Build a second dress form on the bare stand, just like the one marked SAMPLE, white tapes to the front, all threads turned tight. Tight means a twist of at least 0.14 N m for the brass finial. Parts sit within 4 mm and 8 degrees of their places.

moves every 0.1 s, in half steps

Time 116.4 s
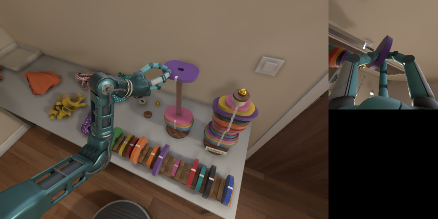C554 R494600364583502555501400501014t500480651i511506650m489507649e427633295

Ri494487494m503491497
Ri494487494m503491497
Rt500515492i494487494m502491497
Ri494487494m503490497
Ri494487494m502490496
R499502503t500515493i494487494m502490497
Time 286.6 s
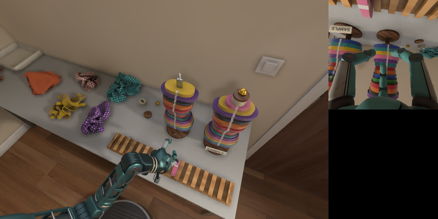C554 R492677318533564570427470562043t500470653i526515653m474515653e414660250

R493558432468478494500
R493556432468480494500
R498552436469480495500
R503546443469478495500
R509538455471480494500
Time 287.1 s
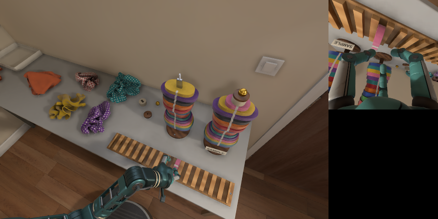C554 R491692300523582553414492550043t500470653i526515653m474515653e410662244

R513530467475482494500
R514520478482486495500
R509512487487492497500
R505506496495496498500
hold
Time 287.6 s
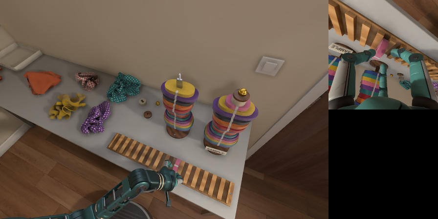C554 R494696295521587545410500543043t500470653i526515653m474515653e411662244

R500500500
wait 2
R501504502
R502510504
R504518509
R506524513
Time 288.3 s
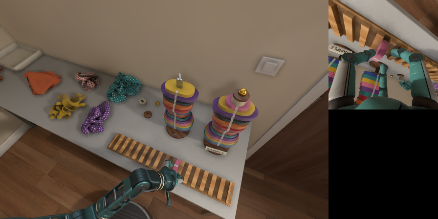C554 R494699296521587545410499543043t500470653i526515653m474515653e411662244

R506526513
R505526511
R504520509
R503514505
hold
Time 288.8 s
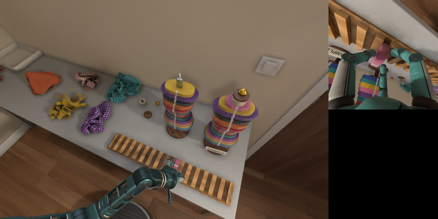C554 R495704299521587545410499543043t500470653i526515653m474515653e412661245

R500502500
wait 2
Rt500505500i495497500m505497500
hold
Rt500505500i495497500
Rt500505500i495497500m505497500
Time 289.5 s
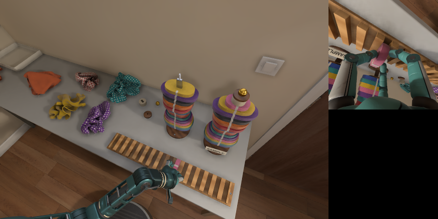C554 R495704299521587545410500543032t500476653i521512653m479512653e412661245

Rt500505500i495497500m505497500
Rt500503500i495497500m505497500
Rt500500499i494497499m501500499
Ri494496499m500500499
Rt500500499i493496499
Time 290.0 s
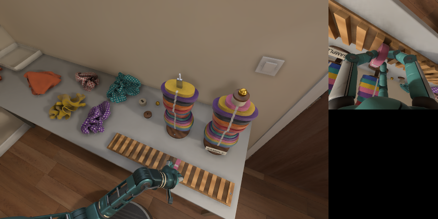C554 R495704299521587545410500543026t500476653i517510653m482511652e412661245

hold
Ri493496499
Ri493496499
Rt500501500i493496499
Rt500505498i493496496m505497498
Rt500511496i486492491m512493495
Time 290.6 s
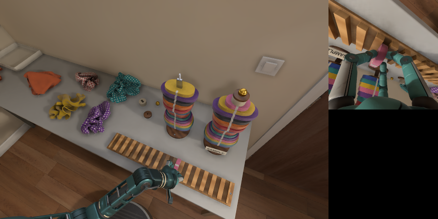C554 R495704299521587545410499543023t500475653i512507654m482510652e412661245

Rt500517493i481489486m518490490
R500496500t500517493i481489487
R500488500t500517493i481489488m510495495
R500476500i483490489m506496497
R500462500502502499500t500517493m505497498
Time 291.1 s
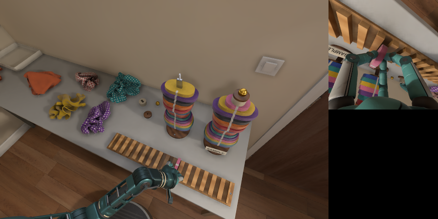C554 R495702299521587545410500543010t500477652i508504651m493504647e412661245

R500448496505504502500i484490489
R498438487511506504500
R497432479519510506500t500516493i485489489
R496428473524512508500i485489489
R498428483529516510500i485489489
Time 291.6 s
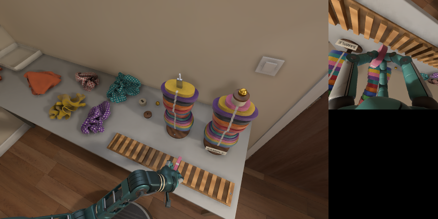C554 R495688296522583552413493548010t500478652i508504651m493504648e413661244

R504430505533518508500i485489489
R511432530534518506500i485489489
R515432553534518506500t500516492i485489489
R517432565532518506500i485488489
R514432569532518506500i485488489m504496497
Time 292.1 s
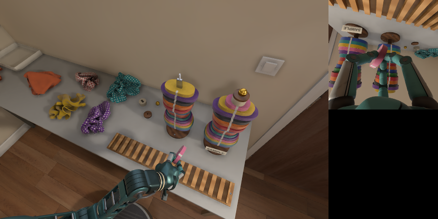C554 R498667304528564571423470557010t500478652i508504651m493504648e418660247

R513430567534520506500i486488489m504496497
R509428564535520507500i486488489m504496497
R509428563535518507500i486488489m504496497
R507428559535516507500i486487490m504496498
R504430558533518508500i486487490m504496498
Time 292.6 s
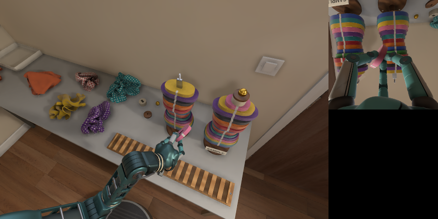C554 R501649321537543582435449556010t500478652i508504651m493504648e425657255

R502428555534518510500i486487489m504496498
R499428552534516510500i486487489m504496497
R497428548533516513500i486487489m504496497
R496430546533516513500i487487489m504496497
R495430545533516513500i487486489m503496498
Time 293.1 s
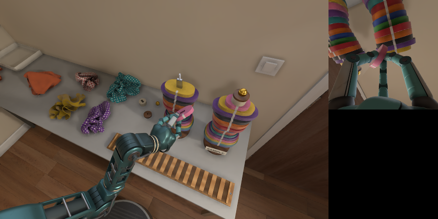C554 R501630334547522585450427547009t500478652i508504651m493504648e430652264

R493432541533516513500i487486489m503496498
R490432538532516515500i487486489m503496498
R488434535532516515500i487486489m503496498
R487434533532514515500i487486489m503496498
R486436531533514517500t501516492i487486489m503497498
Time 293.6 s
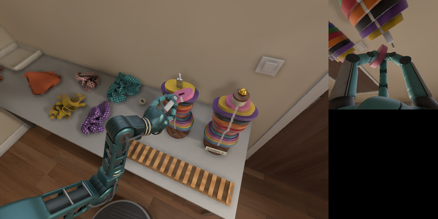C554 R499612344558505581466411530010t500478652i507504651m492504648e433647273

R483438529531514518500t501516492i487486489m503497498
R483446529529516519500t501516492i487486489m502497498
R487454533528518520500t501516492i487486488m502497498
R494466543523520520500t501516492i487485488m502497498
R504482554519522520500i487485489m502497499
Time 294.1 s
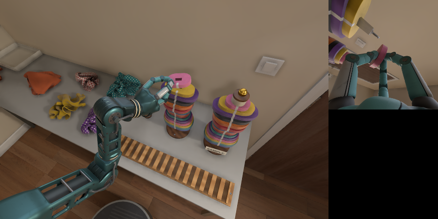C554 R496600351568496573483402511010t500478652i507504651m492504648e433640284

R510496562514524520500i487485489m502497499
R516506564512526519500i487485489m502497499
R513508554507522514500i487485489m502497499
R510506538504514509500i487485489m502497499
R505502520503508505500i487485489m502497499
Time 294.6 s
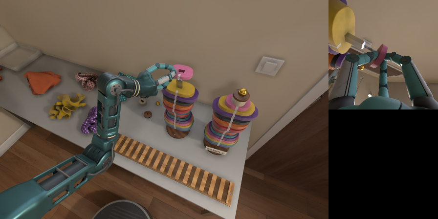C554 R499600365582501557500400502010t500478652i507504651m492505648e431631295

Rt501517492i487485489m502497498
Rt501517492i487485489m501497498
R502500499t501517492i487485489m501497499
Rt501517492i488485489m501497499
Rt501517492i488485489m501497499
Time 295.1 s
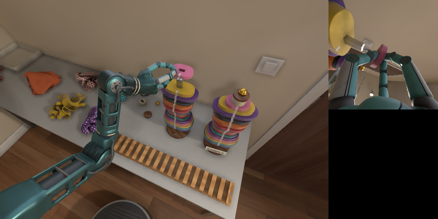C554 R500600366583501555501400501010t500478652i507504651m492505648e431630296

Rt501517492i488485489m501497499
Rt501517492i488485489m501497499
Rt501517492i488484489m501497499
R498500501498500501500t501517492i488484489m501497499
R495502504498502501500t501517492i488484489m500497499
R493508508497502499500t501517492i488484489m500497500
R489516510496502500500t501517492i488484489m500497500
R491526509496502500500t501517492i488484489m500497500
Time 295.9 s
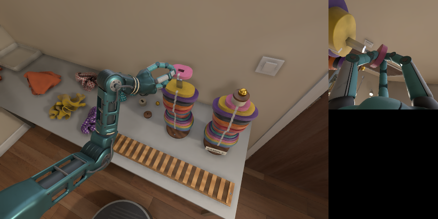C554 R499601367584503554501400503010t500478652i507504651m492505649e429630296

R495534504497502499500t501517492i488484489m500497499
R498542501t501517492i488484489m500497499
R499544498t501517492i488484489m500497499
R500538500t501517492i488484489m500497500
R500528500t501517492i488484489m500497500
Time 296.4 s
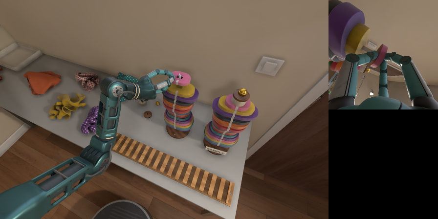C554 R498611368584503554501400504010t500478652i507504651m492505648e427635293

R500516500t501517492i488484489m500497500
R500508500t501517492i488484489m500497499
Rt501517492i488484489m500497499
Rt501517492i488484489m500497499
Rt501517492i488484489m500497500
Rt500509496i493492495m500498500
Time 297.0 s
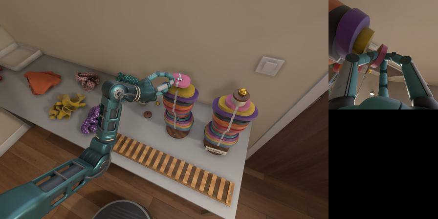C554 R498613368584503554501400504010t500478652i507504651m492505648e426636292

Rt500499500i499500500m501500500
Ri501500500m499501500
R500500500t500499500i501501500m498501500
Rt500499499i502501499m497502500
Rt500499499i502501499m497502500
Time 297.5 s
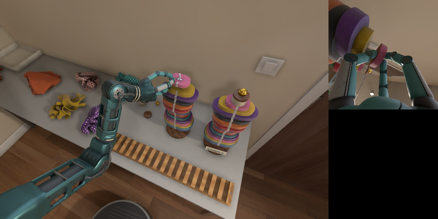C554 R498613368584503554501400504016t500474652i510506651m490506648e426636292

Rt500492500i513507500m487508503
Rt500487500i522513500m482510503
Rt500485500i521512500m485508503
Rt500487501i510506501
Rt500491501i501501501
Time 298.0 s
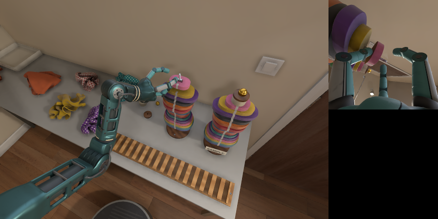C554 R498613368584503554501400504052t500462652i530517651m473515652e427636293

Rm499501501
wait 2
Rt500498500
Rt500499501
hold
Rt500500501
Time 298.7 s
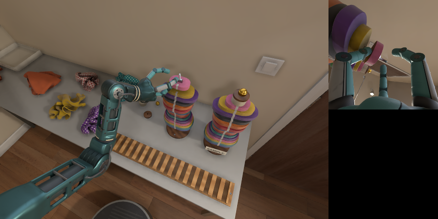C554 R498613368584503554501400504053t500460653i528516652m472516653e427636292

hold
Rt500501500
hold
hold
Rt500501500
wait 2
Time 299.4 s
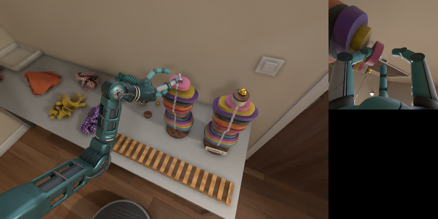C554 R498613368584504554501400505052t500462653i528516652m472516653e427636292

hold
hold
hold
hold
hold
hold
Rt500501500
hold
Rt500501499
hold
hold
hold
hold
hold
Rt500501500
hold
hold
Rt500501500
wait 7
R498500501
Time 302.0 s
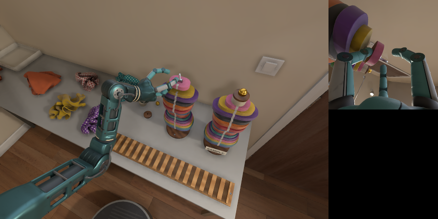C554 R498613368584504554501400505051t500463652i528516652m472516653e427636292

R494500496
R484500490t500502500
R471500483
R468498480
R474498484
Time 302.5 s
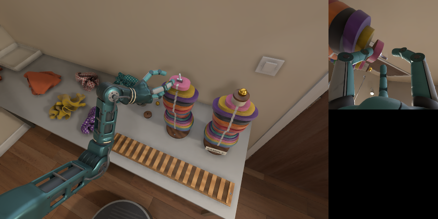C554 R493613365584503554501400504051t500464653i528516652m472516653e424639291

R484498490
Rt500501500
Rt500503500
Rt500503500
hold
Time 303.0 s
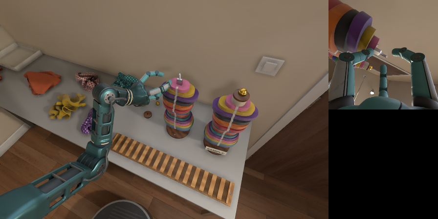C554 R491613364584503554501400504049t500466653i528516652m472516653e423639290

R497498495500498500500t500495500i506503500m494503500
R491498487497496499500t500491500i508505500m491505500
R491500473492492497500
R497504462485490496500
R515512453477490494500
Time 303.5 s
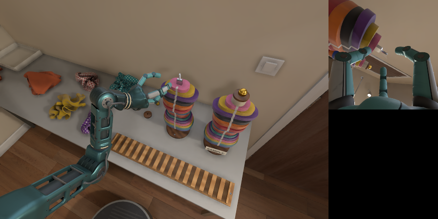C554 R490613359582505558499400510066t500458653i536521652m464521653e423642287

R533524448471492492500
R547536446466494490500
R552544443462494492500
R556548441463496493500
R554548438462496496500
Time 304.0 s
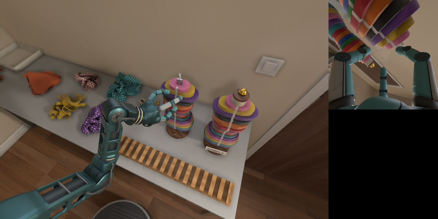C554 R501623345578517560491408538067t500458653i536521652m463521653e428645280

R551552435462496496500
R547552432462496499500
R544554427463496502500
R541554424462496505500
R535554422462494505500
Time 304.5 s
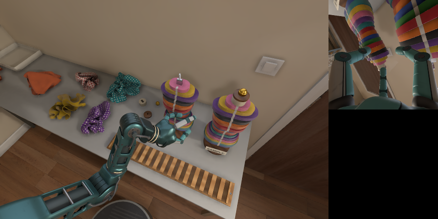C554 R513637327576536555488425566068t500458653i536521652m463521653e433647272

R532554420463494507500
R527556415464494509500
R522556413463494511500
R517554412464494513500
R513554409466494517500
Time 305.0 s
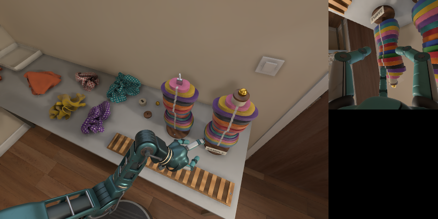C554 R519652305568558544489449585068t500458653i536521652m463521653e435650264

R508554407469494518500
R503550407469494518500
R497548408469494519500
R491548409470494521500
R486544413474492520500
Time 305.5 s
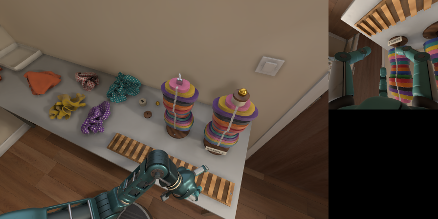C554 R519665281554579529490472595068t500458653i536521652m463521653e437651256

R484536421476492519500
R483524439480494514500
R487514460487496509500
R491506478492498506500
hold
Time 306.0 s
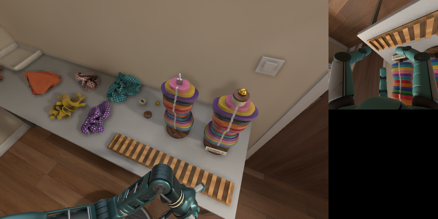C554 R515672266543588519487485598068t500458653i536521652m463521653e435653252

hold
hold
hold
hold
B501500505
B502500513
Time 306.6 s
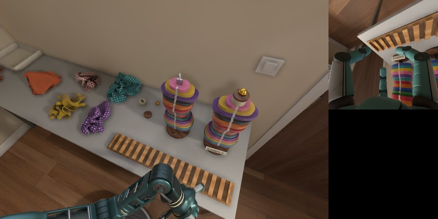C554 R514672267543588519486485598068t500458653i536521652m463521653e436653252

B503500524
R499500503 B504500534
B506500543
R499500503 B507500551
B508500559
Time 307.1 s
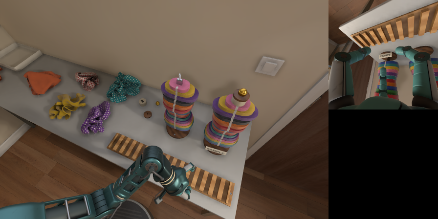C554 R508672284540588524475485596068t500458653i536521652m463521653e432653259

R499500503 B508501567
B509501573
B510501577
R498500501 B511501581
B511501584
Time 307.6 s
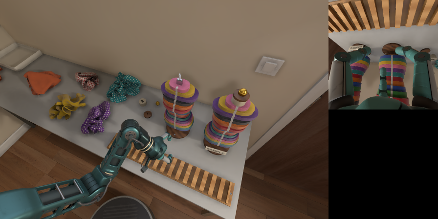C554 R488672317533588534451485586068t500458653i536521652m463521653e420653273

B512501586
B512501586
B512501586
B511501584
B510501581
